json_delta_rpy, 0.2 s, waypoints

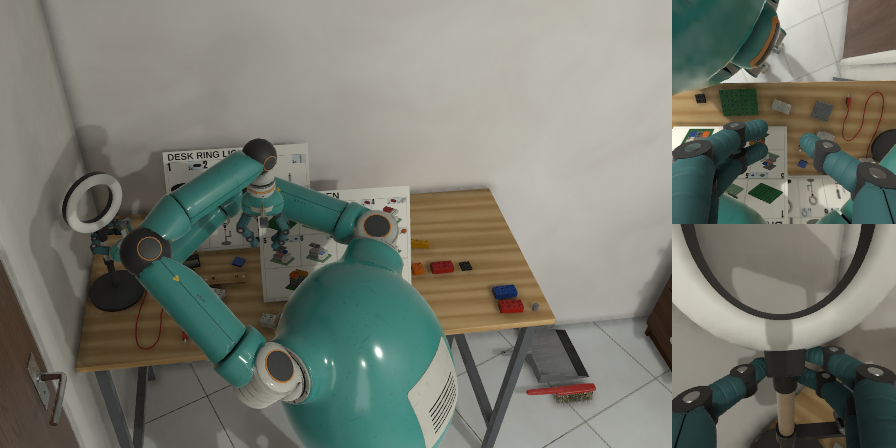R 720 22 229, 97 -19 -15, -19 -98 3, 23, tips 0 -21 144, 12 22 146, -12 17 146. L 264 -52 370, -1 0 -100, 82 57 -1, 28, tips 0 23 145, 12 -22 147, -12 -22 147. Base. Camera -398 847 1416, 35 -66 -67, -87 -50 3

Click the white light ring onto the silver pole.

{"right": {"position": {"x": -0.6, "y": 1.0, "z": -8.0}, "rotation": {"roll": -0.2, "pitch": 0.2, "yaw": 0.1}, "grip": 0.06, "thumb": {"thumb_x": 0.0, "thumb_y": 30.1, "thumb_z": -15.0}, "index": {"index_x": 0.0, "index_y": -30.2, "index_z": -15.0}, "middle": {"middle_x": 0.0, "middle_y": -21.2, "middle_z": -9.2}}, "left": {"position": {"x": 0.2, "y": 0.2, "z": -0.1}, "grip": 0.23, "thumb": {"thumb_x": 0.0, "thumb_y": 0.1, "thumb_z": 0.0}, "index": {"index_x": 0.0, "index_y": -0.4, "index_z": 0.0}, "middle": {"middle_x": 0.0, "middle_y": -0.1, "middle_z": -0.1}}}
